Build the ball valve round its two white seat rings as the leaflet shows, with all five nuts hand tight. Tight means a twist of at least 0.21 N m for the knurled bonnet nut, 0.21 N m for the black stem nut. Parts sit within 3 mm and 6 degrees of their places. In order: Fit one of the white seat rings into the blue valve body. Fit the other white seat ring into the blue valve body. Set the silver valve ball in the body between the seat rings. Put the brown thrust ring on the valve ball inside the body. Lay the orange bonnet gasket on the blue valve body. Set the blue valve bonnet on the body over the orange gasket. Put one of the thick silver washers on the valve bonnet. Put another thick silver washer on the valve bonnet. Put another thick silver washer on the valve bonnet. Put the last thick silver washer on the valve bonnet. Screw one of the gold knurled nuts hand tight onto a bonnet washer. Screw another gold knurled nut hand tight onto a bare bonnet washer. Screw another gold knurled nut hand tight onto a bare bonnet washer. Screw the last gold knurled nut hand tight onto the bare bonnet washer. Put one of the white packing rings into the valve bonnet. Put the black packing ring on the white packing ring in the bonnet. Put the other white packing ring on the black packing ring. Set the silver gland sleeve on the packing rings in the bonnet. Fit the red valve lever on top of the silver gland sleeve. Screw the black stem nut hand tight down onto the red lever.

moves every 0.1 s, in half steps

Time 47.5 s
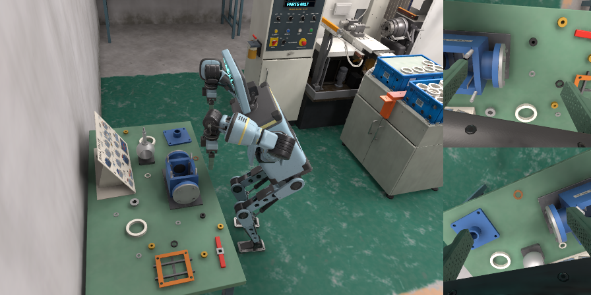C539 R508750633499600500512500401110e506728703 L511759540501600500512500401110e585722527

hold
R500496500e495504497 L500496500
R502484500e488506489 L502484500e499492494
R502470500e490494488 L502470500e498482491
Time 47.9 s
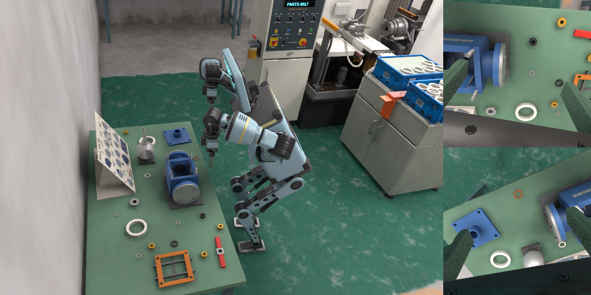C539 R508748633499600500512500401110e505729702 L511756540501600500512500401110e585721526

R502458500e500474492 L500458500e499470496
R502448498500500502500e509458494 L502448500500500502500e498462500
R502450500e511456496 L502450500e500462500
R502458500e508458500 L500456500e500462500
